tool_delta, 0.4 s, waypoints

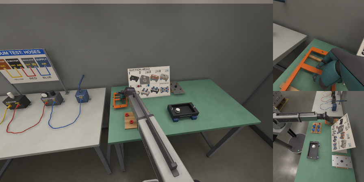R -157 731 767, -39 92 -5, -12 0 99, 0, tips 15 35 121, 16 63 122, 6 33 78, -8 29 70, -17 30 62. Base. Camera 1612, 0 63 77, 100 0 0

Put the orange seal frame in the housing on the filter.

R502500496t501507499i501494499m500500497r500500497l501500499
